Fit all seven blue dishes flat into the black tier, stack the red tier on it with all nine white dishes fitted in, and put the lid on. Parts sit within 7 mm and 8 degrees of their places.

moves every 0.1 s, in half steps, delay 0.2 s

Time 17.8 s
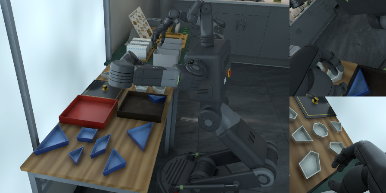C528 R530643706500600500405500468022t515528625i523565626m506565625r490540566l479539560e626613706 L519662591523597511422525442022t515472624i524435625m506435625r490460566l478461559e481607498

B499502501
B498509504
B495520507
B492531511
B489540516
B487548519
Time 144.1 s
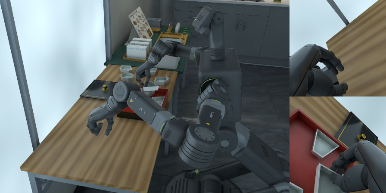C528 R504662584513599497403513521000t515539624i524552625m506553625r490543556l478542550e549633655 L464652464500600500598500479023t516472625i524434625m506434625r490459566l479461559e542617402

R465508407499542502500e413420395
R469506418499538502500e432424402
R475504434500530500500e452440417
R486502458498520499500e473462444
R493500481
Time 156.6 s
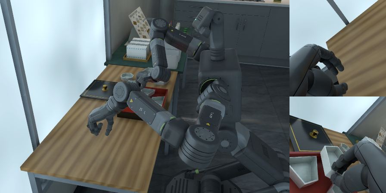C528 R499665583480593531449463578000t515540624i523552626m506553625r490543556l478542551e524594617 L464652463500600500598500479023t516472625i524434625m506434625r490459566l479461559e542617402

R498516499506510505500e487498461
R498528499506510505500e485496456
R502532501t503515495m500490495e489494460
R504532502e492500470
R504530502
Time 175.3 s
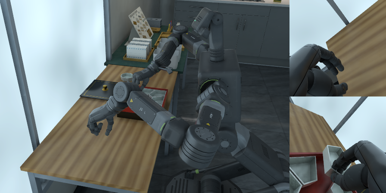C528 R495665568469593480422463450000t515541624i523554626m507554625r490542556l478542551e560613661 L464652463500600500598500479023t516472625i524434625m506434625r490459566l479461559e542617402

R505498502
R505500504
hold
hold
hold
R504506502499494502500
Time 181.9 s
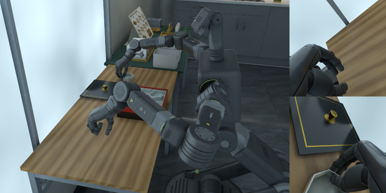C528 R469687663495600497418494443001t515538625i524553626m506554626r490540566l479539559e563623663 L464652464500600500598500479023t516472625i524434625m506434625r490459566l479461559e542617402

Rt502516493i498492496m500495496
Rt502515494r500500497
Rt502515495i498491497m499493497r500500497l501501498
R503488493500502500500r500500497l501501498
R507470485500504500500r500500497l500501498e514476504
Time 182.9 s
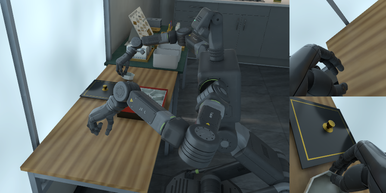C528 R472678655496600498414496450000t515539624i524551626m506553625r490541558l479541553e567617665 L464652464500600500598500479023t516472625i524434625m506434625r490459566l479461559e542617402

R531440398502526496500r499501499l500501498
R531440398501528498500
R532442396499528497500
R532452394500530496500r500501499
R534468390500530496500
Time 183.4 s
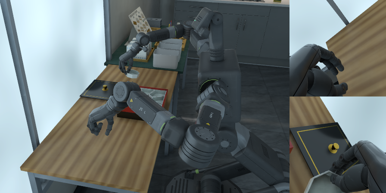C528 R478664632498600500405498469000t515539624i524551626m507553625r490542557l478542551e575607666 L464652464500600500598500479023t516472625i524434625m506434625r490459566l479461559e542617402

R535486388500532496500
R536500387500532496500
R534508386500532496500
R535512384498530495500e423452448
R536514387498530495500
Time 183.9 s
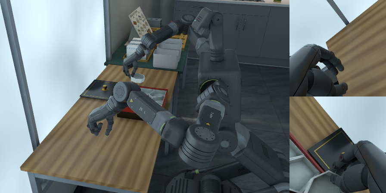C528 R486659606501600501400501493000t515539624i524551626m507553625r490543556l478542551e569597661 L464652464500600500598500479023t516472625i524434625m506434625r490459566l479461559e542617402

R536514391499530497500
R533514403499528497500
R526512424499522497500
R516508450499514497500
hold
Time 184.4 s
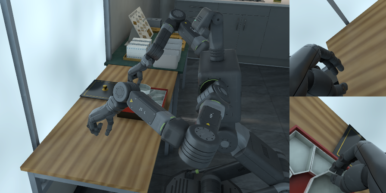C528 R494663581504600500401504516000t515539624i524551626m507553625r490543556l478542551e550588647 L464652463500600500598500479023t516472625i524434625m506434625r490459566l479461559e542617402

R504500495498502499500
hold
Rt503516494
R502498501500502500500
R502494501500510504500
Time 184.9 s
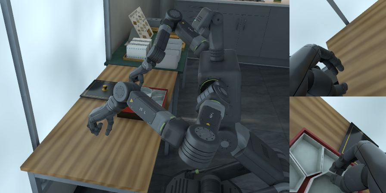C528 R495664576505600499402505521000t515539624i524551626m507553625r490543556l478542551e544587641 L464652464500600500598500479023t516472625i524434625m506434625r490459566l479461559e542617402

R504494502500516509500e493488481
R504504502500514509500
R504518502
R504526502
R502526501
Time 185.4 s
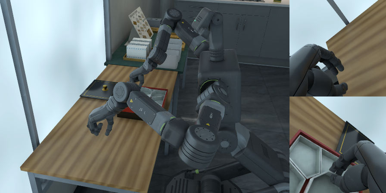C528 R495665576500600499404501528000t515539624i524551626m507553625r490543556l478542551e543585639 L464652463500600500598500479023t516472625i524434625m506434625r490459566l479461559e542617402

R502528501
R502526501
R504522502
R504512502
hold
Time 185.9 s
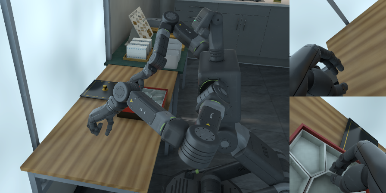C528 R495671576500600499404501528000t515539624i524551626m507553625r490543556l478542551e540589639 L464652463500600500598500479023t516472625i524434625m506434625r490459566l479461559e542617402

hold
Rt503512496i498494498m499496498
Rt501504499i499498499m500499499
R502498501t500499500i500501500m500501500
Rt500499500m500501500
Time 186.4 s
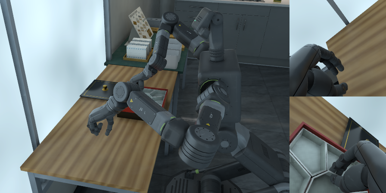C528 R495672576500600499404500528000t515538624i524551626m506553625r490543556l478542551e539590639 L464652463500600500598500479023t516472625i524434625m506434625r490459566l479461559e542617402

R501496503t500499500i500502500m500502500
Rt500498500i500503500m500503500
R501494503t500495499i501508500m500506500r500499501l500499501
R502490501t500490499i500514500m500511500r500497503
R502476501t500486500i500514500m500515501r500498506l500499504
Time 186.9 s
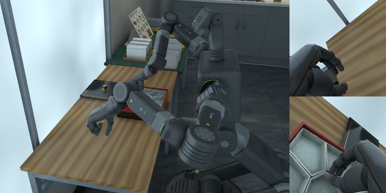C528 R495672576500600499404501528005t515535625i524554625m507556625r490543556l478542551e539590639 L464652463500600500598500479023t516472625i524434625m506434625r490459566l479461559e542617402

R498464505t500487501i500515500m500514501r500499504l501497505e517476501
R485460518500492500500t500493500i500509500r500500503l501499506
R469466534500484500500r500500502
R449476554500474500500r500500502l500501503
R434484569500466500500r500500502l500500502
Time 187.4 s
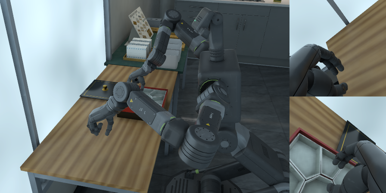C528 R493666578500600499403501526039t515520624i524574626m507574626r490540562l479539557e542587640 L464652463500600500598500479023t516472625i524434625m506434625r490459566l479461559e542617402

R427492575500462500500r500500502e540528547
R426496576499460502500r500500502e534526537
R426498576501460503500r500500502
R426502576501462503500
R427512575501462503500
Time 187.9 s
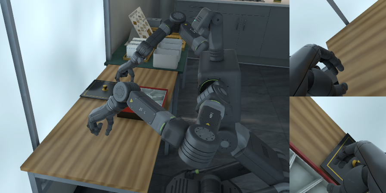C528 R477664593501600499400501498040t515520624i524574626m507574626r490540565l478539559e552592650 L464652463500600500598500479023t516472625i524434625m506434625r490459566l479461559e542617402

R427524575499462502500
R427536575499460502500
R427540575501462503500
R430542572501462503500
R435540565501466503500
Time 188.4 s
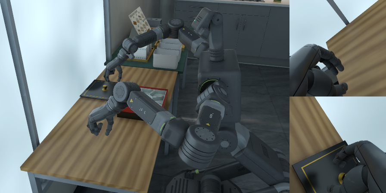C528 R459669611501600499405501468040t515520624i524574626m507574626r490540566l478539560e551602654 L464652463500600500598500479023t516472625i524434625m506434625r490459566l479461559e542617402

R450534552501472503500
R462524540502480501500
R479512523502488501500
hold
hold
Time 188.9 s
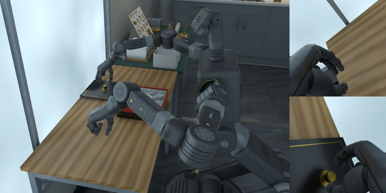C528 R446677624501600500415500447040t515520624i524574626m507574626r490540566l478539560e542617651 L464652464500600500598500479023t516472625i524434625m506434625r490459566l479461559e542617402

hold
hold
R502510501
R502522501e497506497
R502532501e495512496
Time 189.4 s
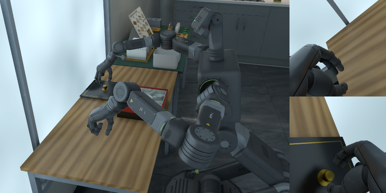C528 R446678624500600500416500446040t515520624i524574626m507574626r490540566l478539560e541618650 L464652463500600500598500479023t516472625i524434625m506434625r490459566l479461559e543617402

R502532501e497512497
R503530499
R503524499
R500512500
R502506501
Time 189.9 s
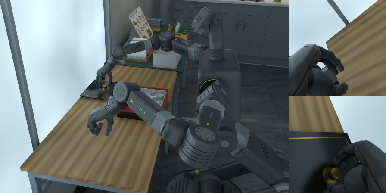C528 R446685624500600500416500446040t515520624i524574626m507574626r490540566l478539560e540620649 L464652463500600500598500479023t516472625i524434625m506434625r490459566l479461559e543617402

hold
hold
hold
Rt501506501i497493500m497493500
Rt501514501i498494501m497493502
Rt502514501i499494501m498493502
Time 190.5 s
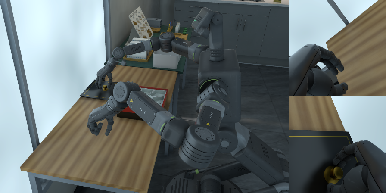C528 R446686624500600500416500446040t515520624i524574626m507574626r490540566l478539560e540622649 L464652463500600500598500479023t516472625i524434625m506434625r490459566l479461559e543617402

Rt501512500i500494501m499493501
Rt501513498i500493500m500491499
Rt502519495i499491499m500490498
Rt502521494i499489498m501490498
Rt501521494m501490498
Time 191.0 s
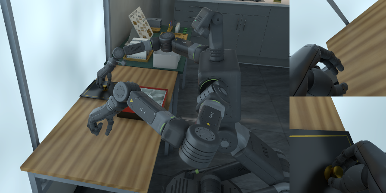C528 R446686624500600500416500446017t516532626i522565627m503563627r490540566l478539560e540622649 L464652464500600500598500479023t516472625i524434625m506434625r490459566l479461559e543617402

Rt500522493i499489497m501490497
Rt499522493m501491497
Rt499521493m501492497
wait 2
R503484499498498499500
R505464498
R510436493
R513412491
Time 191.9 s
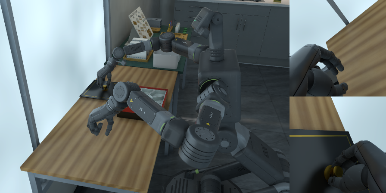C528 R446686624500600500416500446013t516533626i522564627m504559627r490540566l478539560e540622649 L464652464500600500598500479023t516472625i524434625m506434625r490459566l479461559e542617402

R519398487e518444508
R520398485
R527414479
R533434475
R550454461
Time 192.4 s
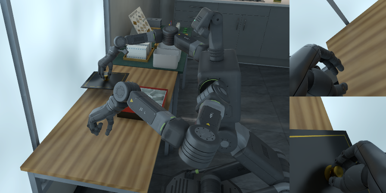C528 R449666621500600500416500445013t515533626i522564627m504559627r490540566l478539560e544612651 L464652463500600500598500479023t516472625i524434625m506434625r490459566l479461559e543617402

R565470448e539468520
R575482440500500500500
R579486437
R577486436
R579490437e533476510
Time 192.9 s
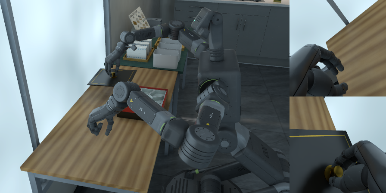C528 R462658610500600500416500446013t515533626i522564627m504559627r490540566l478539560e552604655 L464652464500600500598500479023t516472625i524434625m506434625r490459566l479461559e543617402

R578494439
R578496439
R578500439
R576502438
R577504436e510480498
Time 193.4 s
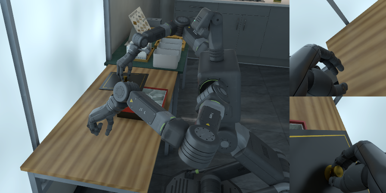C528 R480657595500600500416500446013t515533626i522564627m504559627r490540566l478539560e560600658 L464652463500600500598500479023t516472625i524434625m506434625r490459566l479461559e542617402

R576506438
R575508440500498500500
R571510444
R559506452
R544504465
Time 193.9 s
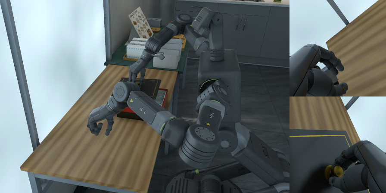C528 R498660581500600500416500445013t515533626i522564627m504559627r490540566l478539560e562596658 L464652463500600500598500479023t516472625i524434625m506434625r490459566l479461559e542617402

R526502481
hold
hold
hold
R504504502502506505500e497496497
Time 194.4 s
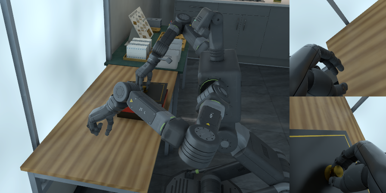C528 R505661575500600500417500445013t515533626i522564627m504559627r490540566l478539560e561595657 L464652463500600500598500479023t516472625i524434625m506434625r490459566l479461559e542617402

R507510499504510511500
R507516499
R505514498
R502514501
R502512501
R502512501
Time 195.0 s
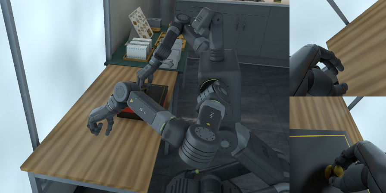C528 R506664574495600502414497449013t515533626i522564627m504559627r490540566l478539560e559596657 L464652463500600500598500479023t516472625i524434625m506434625r490459566l479461559e542617402

R504508502e497500497
R504506502
R502504501
hold
hold
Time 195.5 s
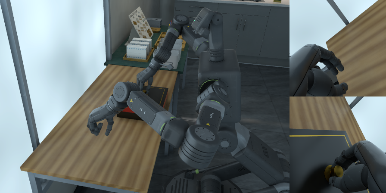C528 R506668574496600502414497449013t515534626i522565627m504559628r490540566l478539560e558597656 L464652463500600500598500479023t516472625i524434625m506434625r490459566l479461559e542617402

hold
R501494503
R501490503
R499492502
R502496501
R502502501
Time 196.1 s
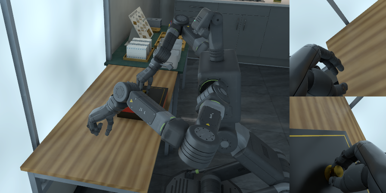C528 R505668575496600502414497449013t515534626i522564627m504559627r490540566l478539560e558597656 L464652463500600500598500479023t516472625i524434625m506434625r490459566l479461559e542617402

R502502501
R502500501
hold
hold
hold
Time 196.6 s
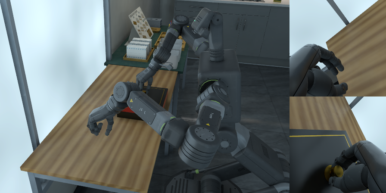C528 R505668575495600502414497449013t515534626i522564627m504559627r490540566l478539560e558598657 L464652463500600500598500479023t516472625i524434625m506434625r490459566l479461559e542617402

R502498501t498504499i499492498m501494498
R502496501t499501499i500497499m500498499
R502480501t500500499i500501500m500501500
R503460503t500501500i500502500m500502500
R502444514499504502500t501500500i499503500m500503500
R502442529500510500500t500499500i499502500m500502500
R502448560500518500500t500496499i500503499m500505499e563490522
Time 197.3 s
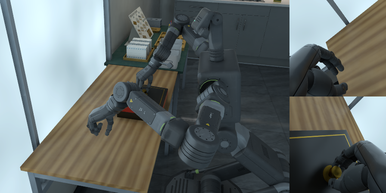C528 R505664575495600502414497449019t514530626i522567628m504561628r490540566l478539560e559596657 L464652463500600500598500479023t516472625i524434625m506434625r490459566l479461559e542617402

R498454587499526497500t500492499i501506499m501508499
R498460607499532497500t500489499i502509499m501512499
R498462611499534497500i502506499m502509499
R498466611499534497500i501501499
R499468609499534497500t500499499m501501499e570532520
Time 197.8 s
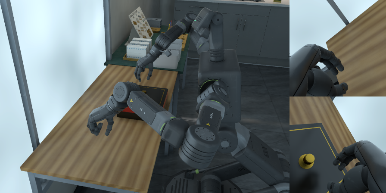C528 R505653592497600502406497465037t515521625i523575626m505572626r490540566l478539560e574596662 L464652463500600500598500479023t516472625i524434625m506434625r490459566l479461559e542617402

R498472611499534497500
R498474611501534498500
R497480613501534498500
R497482615498536499500
R498486611498534499500
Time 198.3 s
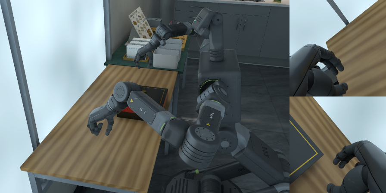C528 R504647618499600501400499492040t515519624i523575625m506575625r490540566l478539560e590605668 L464652463500600500598500479023t516472625i524434625m506434625r490459566l479461559e542617402

R499490605498532499500
R498494587501526498500
R498496563501520498500
R500498535
R501498513500506500500
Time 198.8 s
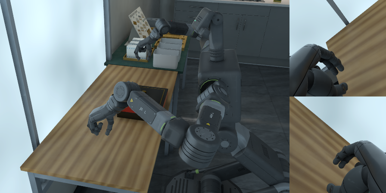C528 R504644642500600500402500518040t515519624i523575625m506575625r490540566l478539560e598613669 L464652464500600500598500479023t516472625i524434625m506434625r490459566l479461559e542617402

hold
hold
hold
hold
hold
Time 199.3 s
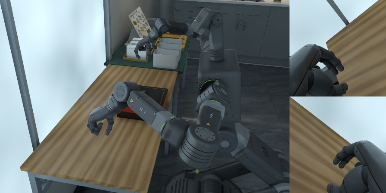C528 R503644645500600499402500522040t515519624i523575625m506575625r490540566l478539560e599613669 L464652464500600500598500479023t516472625i524434625m506434625r490459566l479461559e542617402

hold
hold
hold
hold
hold
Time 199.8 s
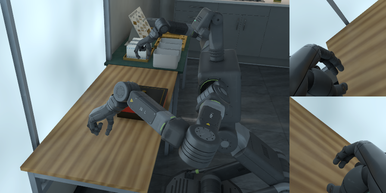C528 R503644645500600500402500521040t515519624i523575625m506575625r490540566l478539560e599613669 L464652464500600500598500479023t516472625i524434625m506434625r490459566l479461559e542617402

done
